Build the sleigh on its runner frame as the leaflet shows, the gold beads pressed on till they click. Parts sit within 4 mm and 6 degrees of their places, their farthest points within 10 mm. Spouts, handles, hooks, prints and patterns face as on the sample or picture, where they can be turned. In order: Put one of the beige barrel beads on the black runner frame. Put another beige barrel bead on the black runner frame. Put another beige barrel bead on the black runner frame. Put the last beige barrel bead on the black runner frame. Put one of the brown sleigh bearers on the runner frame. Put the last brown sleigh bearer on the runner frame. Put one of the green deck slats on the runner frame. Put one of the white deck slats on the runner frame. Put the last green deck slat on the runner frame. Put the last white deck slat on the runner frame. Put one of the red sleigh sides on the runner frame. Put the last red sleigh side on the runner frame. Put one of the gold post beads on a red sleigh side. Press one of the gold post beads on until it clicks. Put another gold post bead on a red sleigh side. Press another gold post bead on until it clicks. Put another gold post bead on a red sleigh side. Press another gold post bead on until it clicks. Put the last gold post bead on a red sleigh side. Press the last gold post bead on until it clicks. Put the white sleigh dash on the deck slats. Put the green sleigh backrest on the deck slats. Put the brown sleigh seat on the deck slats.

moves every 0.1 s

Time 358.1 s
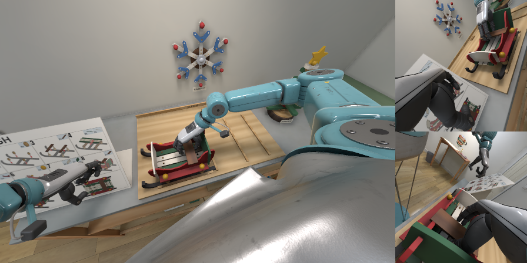C552 R491618319499600496404498473047t515516624i523578626m506578625e584553329 L417606280500600500481500402027t516482607i516424608m506457574e376553193 E465552

R500495500
R500489500
R500481500
R500474500
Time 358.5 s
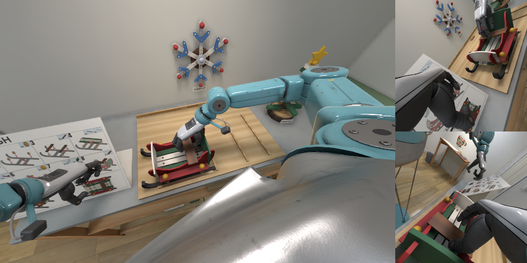C552 R491613319498600496404497473047t515516624i523578626m506578625e584551329 L417606280500600500481500402027t516482607i516424608m506457574e376553193 E465552

R500470500
R500468500
R500468500
R500471501
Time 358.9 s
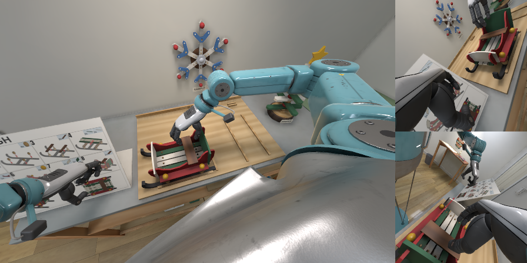C552 R491598319498600496404498473047t515516624i523578626m506578625e586547330 L417606280500600500481500402027t516482607i516424608m506457574e376553193 E465552

R500476500t501496500i500504500m500504500
R500482500t501490500i500510500m500510500
R500487500t500488500i500512500m500512500
Rm500508500
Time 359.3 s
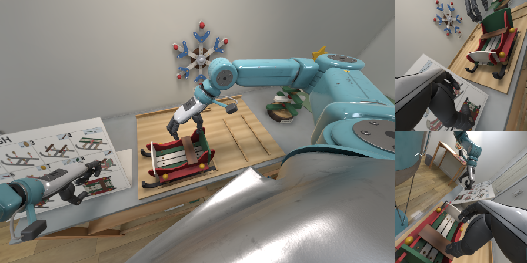C552 R491591319499600496404498473068t515506625i524588626m506588625e586544330 L417606280500600500481500402027t516482607i516424608m506457574e376553193 E465552

hold
hold
hold
R504489505
R509476511
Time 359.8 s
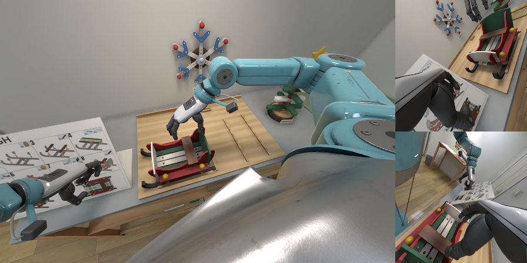C552 R492589320499600496404497473072t515503624i524590626m507590625e586544330 L417606280500600500481500402027t516482607i516424608m506457574e376553193 E465552

R513465517
R515461519
R514464517
R511471513e503489498
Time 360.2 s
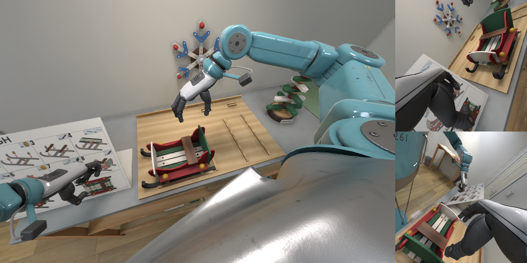C552 R497576327498600496404497473072t515503624i523590626m507590625e590539328 L417606280500600500481500402027t516482607i516424608m506457574e376553193 E465552

R506484507e502493499
Re499497500
R500500500
hold
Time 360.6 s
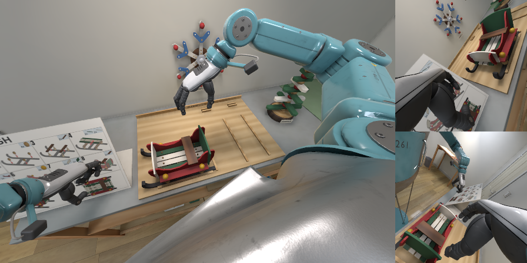C552 R499570329499600496404498473072t515503624i523590626m507590625e591537328 L417606280500600500481500402027t516482607i516424608m506457574e376554193 E465552

hold
hold
hold
hold
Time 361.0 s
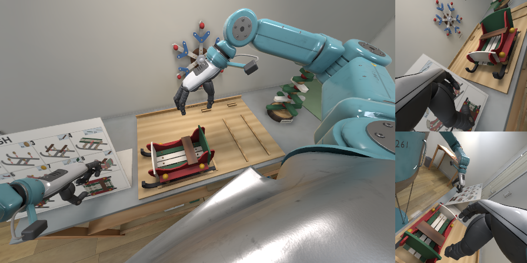C552 R499570329499600496404498473072t515503624i523590626m507590625e591537328 L417606280500600500481500402027t516482607i516424608m506457574e376554193 E465552

hold
hold
hold
hold
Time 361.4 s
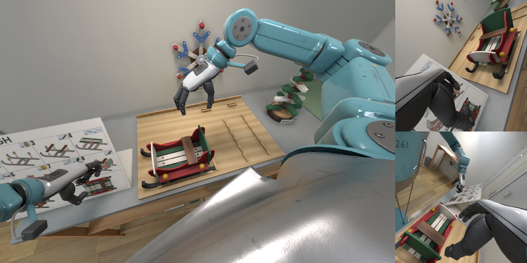C552 R499570329499600496404498473072t515503624i523590626m507590625e591537328 L417606280500600500481500402027t516482607i516424608m506457574e376554193 E465552

done
